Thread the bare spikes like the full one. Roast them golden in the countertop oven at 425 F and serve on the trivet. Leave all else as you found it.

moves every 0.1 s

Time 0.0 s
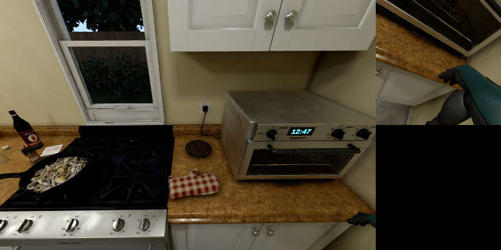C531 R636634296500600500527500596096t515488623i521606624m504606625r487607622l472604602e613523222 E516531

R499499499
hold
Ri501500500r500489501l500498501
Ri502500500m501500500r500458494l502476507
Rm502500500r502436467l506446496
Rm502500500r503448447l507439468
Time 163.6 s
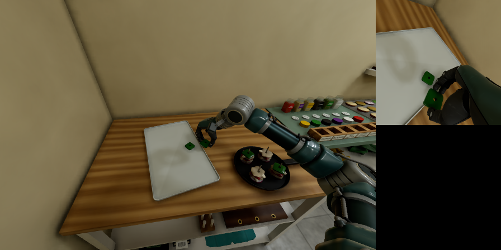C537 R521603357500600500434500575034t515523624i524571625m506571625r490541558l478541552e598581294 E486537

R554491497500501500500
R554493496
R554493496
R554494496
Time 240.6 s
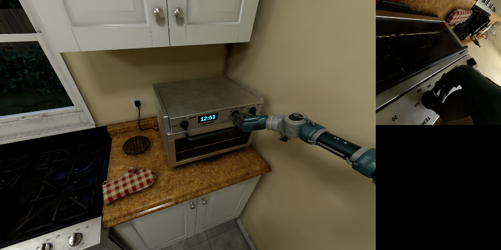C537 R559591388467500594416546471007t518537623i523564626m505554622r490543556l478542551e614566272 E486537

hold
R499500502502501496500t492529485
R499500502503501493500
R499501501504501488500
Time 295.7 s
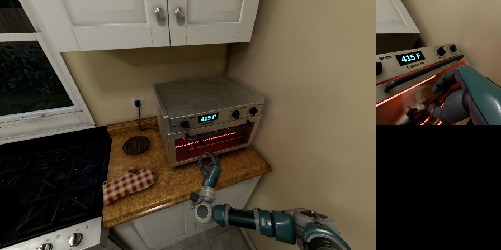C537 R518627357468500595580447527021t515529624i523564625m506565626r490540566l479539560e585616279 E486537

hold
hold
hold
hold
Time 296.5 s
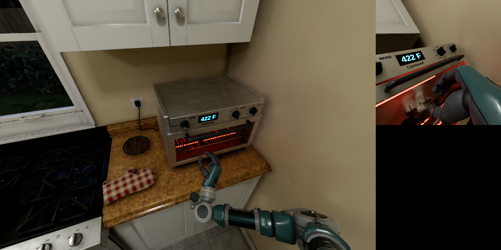C537 R518627357468500595580447527021t515529624i523564625m506565626r490540566l479539560e585616279 E486537

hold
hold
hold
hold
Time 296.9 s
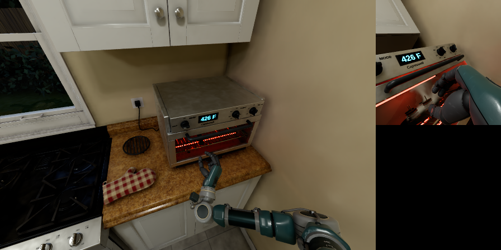C537 R518627357468500595580447527021t515529624i523564625m506565626r490540566l479539560e585616279 E486537

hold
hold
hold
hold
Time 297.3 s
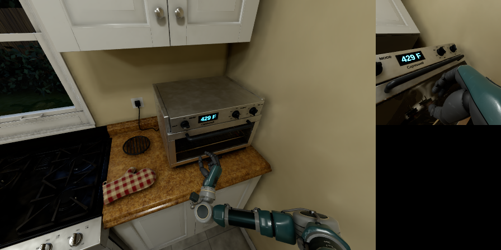C537 R518627357468500595580447527021t515529624i523564625m506565626r490540566l479539560e585616279 E486537

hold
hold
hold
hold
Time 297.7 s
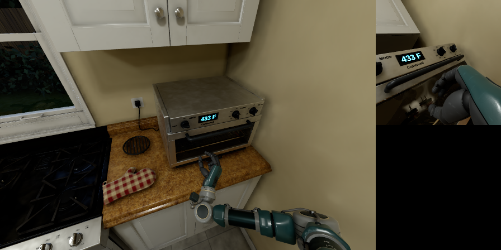C537 R518627357468500595580447527021t515529624i523564625m506565626r490540566l479539560e585616279 E486537

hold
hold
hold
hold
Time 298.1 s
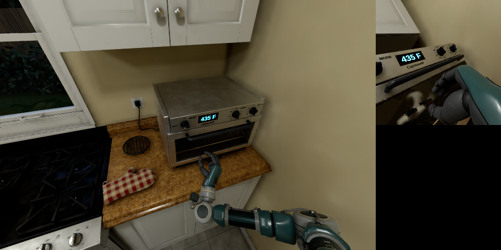C537 R518627357468500595580447527021t515529624i523564625m506565626r490540566l479539560e585616279 E486537

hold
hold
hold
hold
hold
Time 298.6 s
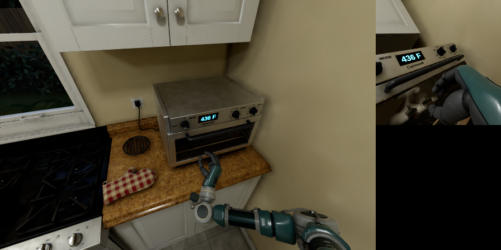C537 R518627357468500595580447527021t515529624i523564625m506565626r490540566l479539560e585616279 E486537

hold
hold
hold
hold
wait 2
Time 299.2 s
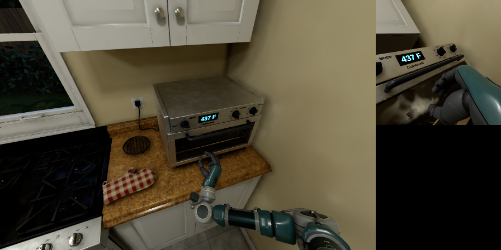C537 R518627357468500595580447527021t515529624i523564625m506565626r490540566l479539560e585616279 E486537

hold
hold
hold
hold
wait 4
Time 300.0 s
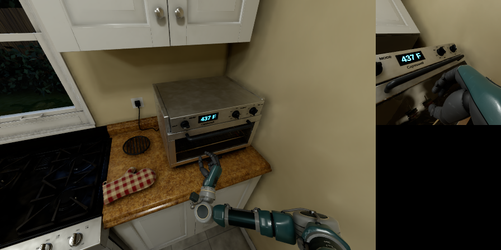C537 R518627357468500595580447527021t515529624i523564625m506565626r490540566l479539560e585616279 E486537

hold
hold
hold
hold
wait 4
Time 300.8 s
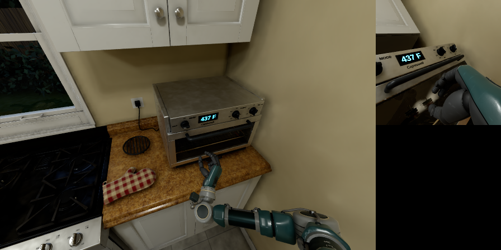C537 R518627357468500595580447527021t515529624i523564625m506565626r490540566l479539560e585616279 E486537

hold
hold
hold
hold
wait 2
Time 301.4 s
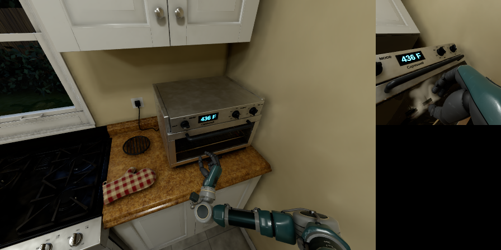C537 R518627357468500595580447527021t515529624i523564625m506565626r490540566l479539560e585616279 E486537

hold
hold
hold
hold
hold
